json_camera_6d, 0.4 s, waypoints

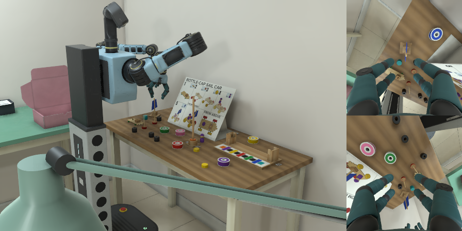R -87 -115 2009, -15 87 47, -99 -14 -5, 42, tips 19 -29 131, 19 29 131, -19 29 131, -19 -29 131. L -130 -196 2291, 1 95 30, 95 9 -29, 39, tips 19 28 131, 19 -28 131, -19 -28 131, -19 28 131. Base. Camera 719, 0 -95 -30
{"right": {"position": [-0.087, -0.115, 2.009], "rotation": [-0.020, 0.470, -0.882, -0.988, -0.142, -0.053], "gripper": 0.042, "thumb": [0.019, -0.029, 0.131], "index": [0.019, 0.029, 0.131], "middle": [-0.019, 0.029, 0.131], "ring": [-0.019, -0.029, 0.131]}, "left": {"position": [-0.130, -0.196, 2.291], "rotation": [0.306, -0.287, 0.908, 0.952, 0.087, -0.293], "gripper": 0.039, "thumb": [0.019, 0.028, 0.131], "index": [0.019, -0.028, 0.131], "middle": [-0.019, -0.028, 0.131], "ring": [-0.019, 0.028, 0.131]}, "base": [0.000, 0.000, 0.000]}

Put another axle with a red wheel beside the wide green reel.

{"right": {"position": [-0.162, -0.072, 2.080], "rotation": [0.448, 0.600, -0.663, -0.861, 0.090, -0.500], "gripper": 0.042, "thumb": [0.019, -0.029, 0.130], "index": [0.019, 0.029, 0.131], "middle": [-0.019, 0.029, 0.131], "ring": [-0.019, -0.029, 0.131]}, "left": {"position": [-0.131, -0.196, 2.290], "rotation": [0.301, -0.290, 0.908, 0.954, 0.087, -0.288], "gripper": 0.040, "thumb": [0.019, 0.028, 0.131], "index": [0.019, -0.028, 0.131], "middle": [-0.019, -0.027, 0.131], "ring": [-0.019, 0.028, 0.131]}, "base": [0.000, 0.000, 0.000]}
